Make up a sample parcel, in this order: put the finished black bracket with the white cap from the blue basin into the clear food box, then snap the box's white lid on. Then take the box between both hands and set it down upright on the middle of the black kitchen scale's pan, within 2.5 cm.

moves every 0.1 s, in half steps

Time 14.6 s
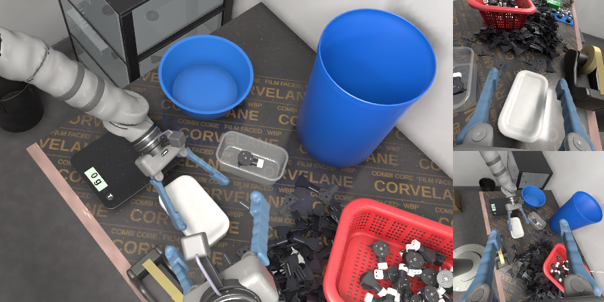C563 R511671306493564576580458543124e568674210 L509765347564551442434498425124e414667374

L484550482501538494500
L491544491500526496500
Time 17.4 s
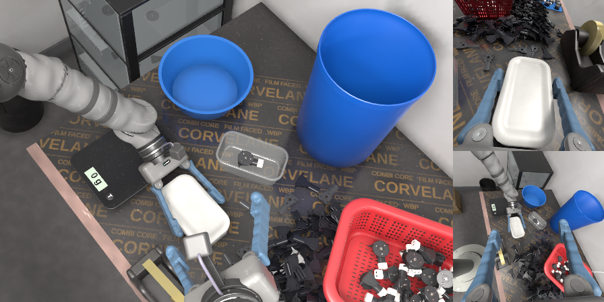C563 R511673307492564576581459543124e567675209 L508777345558550436426500433105e420680371

R512578521500504513460 L507412508499480506500
R515606529499506517500 L522408523501476507500
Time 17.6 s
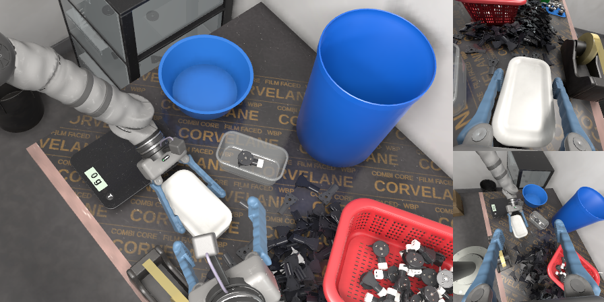C563 R512678308491564576582462542108e567680208 L508771345560551438429499430105e418673373

R518622533500506520460 L541420541501474507500e489430506
R519632535500508520461 L565446563500474509500e516460494
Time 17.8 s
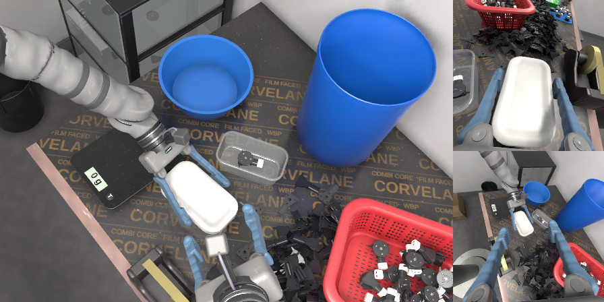C563 R513687311489564576585466541084e566687205 L511764348563553443434497425105e416666373

R521636536502508521500 L586466582500472509500e533492486
R519638535501508522500 L598480594501470507500e548512482
